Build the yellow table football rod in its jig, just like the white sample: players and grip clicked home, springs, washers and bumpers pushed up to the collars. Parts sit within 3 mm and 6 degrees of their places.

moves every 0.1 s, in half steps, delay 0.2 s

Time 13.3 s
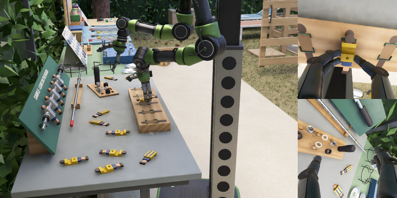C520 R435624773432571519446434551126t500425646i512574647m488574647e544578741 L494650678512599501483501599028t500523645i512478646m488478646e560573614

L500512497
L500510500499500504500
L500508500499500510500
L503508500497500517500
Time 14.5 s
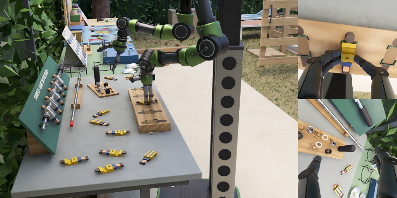C520 R435623773432571519446434551126t500425646i512574647m488574647e544578741 L494653678500600499483501599030t500524645i512477646m488477646e561572610

Lt500503500m500496501
Lm500497500
Lm500497500
hold
Lm500498500
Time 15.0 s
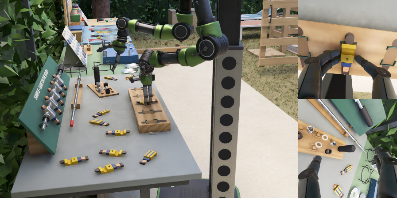C520 R435624773432571519446434551126t500425646i512574647m488574647e544578741 L493653678500600500483500599037t500527645i512473646m488474646e561572610

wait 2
L504482499
L501462493497504500500
L491438469492520503500t500501500i500499500
L477426438485540507500t500504500i500496500m500498500
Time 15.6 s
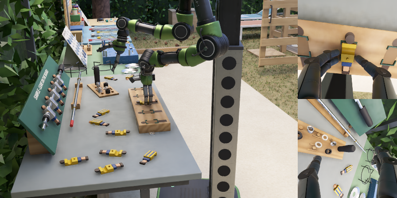C520 R435624773432571519446434551126t500425646i512574647m488574647e544578741 L493652678500600500483500599039t500528645i512473646m488471646e562572609

L464434400477564512500
L453452373473580513500
L449472355470590513500
L446484349469592512500
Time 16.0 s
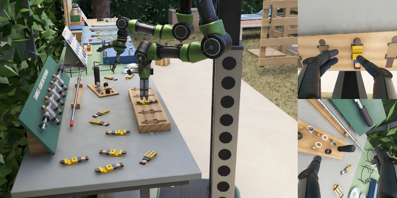C520 R435623773432571519446434551126t500425646i512574647m488574647e544578741 L490642667494600492505508600044t500531645i512470646m488470646e566571612

L447494348469592512500
L452498349469588509500
L455504352470586507500
L460506355472582506500
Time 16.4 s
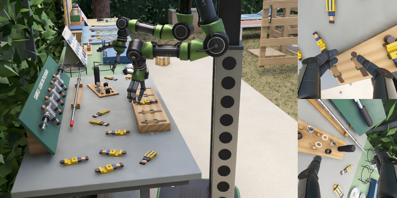C520 R435623773432571519446434551126t500425646i512574647m488574647e544578741 L480640644480596483550525583046t500532645i512469646m488469646e568572624

L465510359475580503500
L467510359477578500500
L472510357480578497500
L473510356482578493500
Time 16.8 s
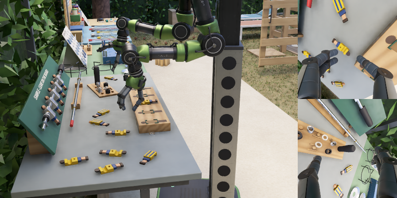C520 R435623773432571519446434551126t500425646i512574647m488574647e544578741 L473641621468593481579537549046t500532645i512469646m488469646e563574633

L476508353483580486500
L476504348484584482500
L477502340486586478500
L478500333487590473500
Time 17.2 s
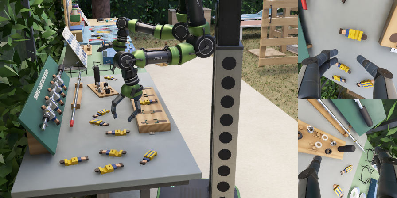C520 R435624773432571519446434552126t500425646i512574647m488574647e544578741 L468642599464593488593537508046t500532645i512469646m488469646e553576637

L478500331487592470500
L478498328487596468500
L477502326485598466500
L477506329487598465500
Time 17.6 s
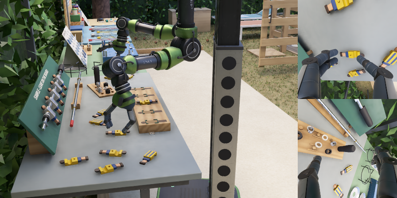C520 R435623773432571519446434551126t500425646i512574647m488574647e544578741 L464643574473596498589524461046t500532645i512469646m488469646e537578632

L480516338487596468500
L483528355488588469500
L489542391490568476500
L492550431493544485500
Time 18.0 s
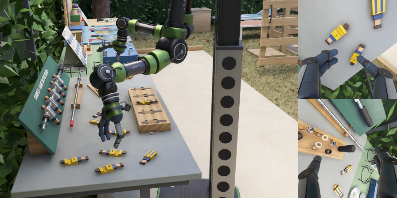C520 R435623773432571519446434551126t500425646i512574647m488574647e544578741 L461645548491600502560507420046t500532645i512469646m488469646e522577619

L497548466496524493500
L500538486
L501522496
hold
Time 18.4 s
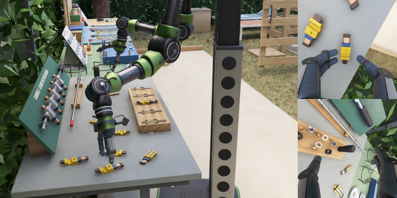C520 R435623772432571519446434551126t500425646i512574647m488574647e544578741 L460652536501600501539501408046t500532645i512469646m488469646e514574610

L501504501
hold
hold
hold
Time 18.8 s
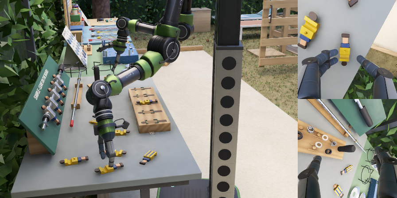C520 R435623772432571519446434551126t500425646i512574647m488574647e544578741 L460654536500600500538500407046t500532645i512469646m488469646e513573609

L502500510499498501500
L503502517499494501500
L503512517
L503520511
L500530506
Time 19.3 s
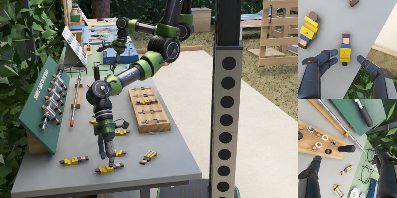C520 R435623772432571519446434551126t500425646i512574647m488574647e544578741 L460655537500600500538500408046t500532645i512469646m488469646e514574610

L500536503
L501534501
L501528501
L501516501
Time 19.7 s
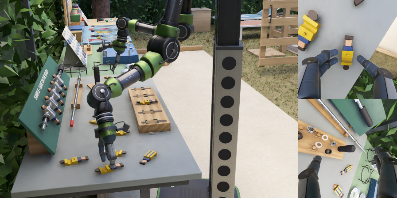C520 R435623773432571519446434551126t500425646i512574647m488574647e544578741 L460658538500600499540500408046t500532645i512469646m488469646e513573610

L501508501
hold
hold
hold
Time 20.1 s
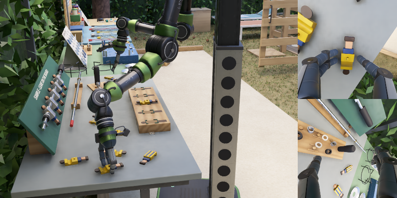C520 R435623772432571519446434551126t500425646i512574647m488574647e544578741 L460663538500600500540500408046t500532645i512469646m488469646e511573609

Lt500497500i500504500m500503500
Lt500489500i500512500m500511500
Lt500489500m500511500
Lt500499500i500501500m500501500
Lt500497499i500502499m500502499
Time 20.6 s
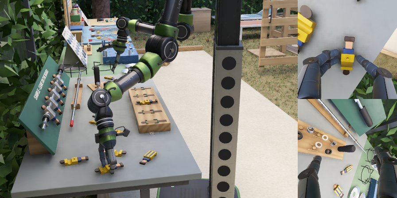C520 R435623772432571519446434551126t500425646i512574647m488574647e544578741 L460663538500600499540500408038t500528645i512473646m488473646e511573609

Lt500493498i500505499m500504499
L503496500t500491498i500507499m500507499
L503480500
L504460507i500507498m500507498
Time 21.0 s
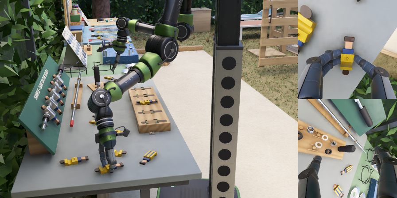C520 R435623772432571519446434551126t500425646i512574647m488574647e544578741 L460663538500600500540500408029t500523645i512477646m488477646e511573609

L516438535499502496500t500493498i500508498
L530428572496504493500
L549432610494506489500
L561442635493508487500
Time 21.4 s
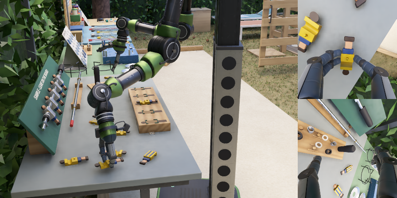C520 R435623772432571520446434551126t500425646i512574647m488574647e544578741 L461657541501600499540499408028t500523645i512478647m488478646e514574611

L570452649491508486500
L572460655493510487500
L575464655494512486500
L575466655496512487500
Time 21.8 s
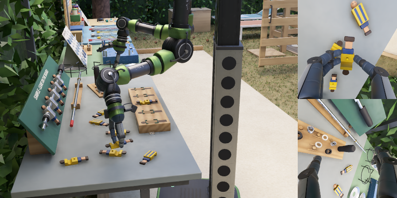C520 R435623773432571520446434551126t500425646i512574647m488574647e544578741 L470648561507600494535492407028t500523645i512478647m488478646e528578626

L578468655497512489500
L579470653498514490500
L585472650503516491500
L589476646508516494500
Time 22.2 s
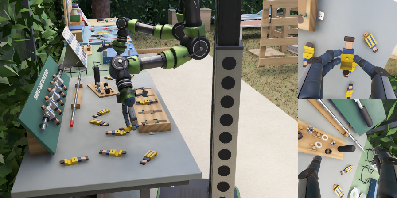C520 R435623773432571520446434551126t500425646i512574647m488574647e544578741 L481643585513599490529487405028t500523645i512478647m488478646e547578635

L593488636517518500500
L592504621523516503500
L573526591524514504500
L549542562518508504500
